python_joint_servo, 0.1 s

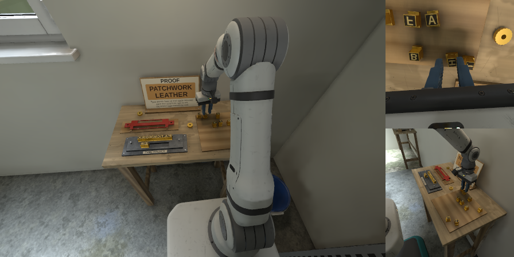R joints 0 28 103 0 48 -10, 585 1 857, 0 -1 -100, -18 98 -1, 22. Torso joints 391. Camera 1 141 1419, 64 -7 -76, -11 -99 0
arm.servo_j([-0.004, 0.490, 1.805, -0.007, 0.843, -0.168])
arm.gripper.move(0.022)
torso.move(0.391)

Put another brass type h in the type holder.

arm.servo_j([-0.011, 0.506, 1.806, -0.007, 0.825, -0.169])
arm.gripper.move(0.019)
